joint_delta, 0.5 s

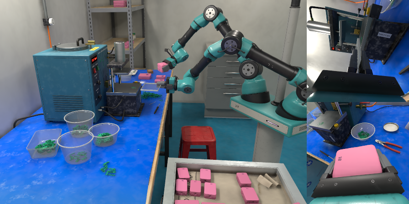R joints 60 20 104 94 43 41, 441 -683 207, 91 -6 -42, -6 -100 1, 81. L joints -51 72 84 19 -56 67, 612 -397 183, 80 -60 0, 0 0 -100, 8. Camera 1346 1050 710, -40 -84 -37, -90 44 -2

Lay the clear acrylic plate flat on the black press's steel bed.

R500499500499500501495 L447523380650553383492
